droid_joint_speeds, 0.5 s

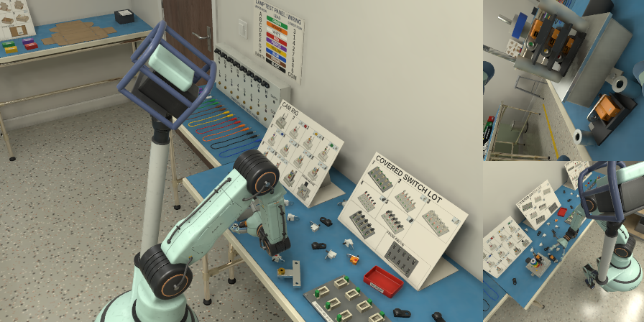R joints -27 35 125 97 69 11, 237 415 79, -27 93 -26, 6 -25 -97, 142, tips 0 -82 147, 71 41 147, -71 41 147. Torso joints 189. Base. Camera 88 -1042 1284, 7 83 -55, 100 -9 -1

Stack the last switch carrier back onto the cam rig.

[-0.06, 0.12, -0.08, 0.04, -0.02, -0.04, 0.00, 0.000, 0.000, 0.000, 0.000, 0.000, 0.000, 0.000, 0.000, 0.000, 0.000, 0.000, 0.000, 0.000]
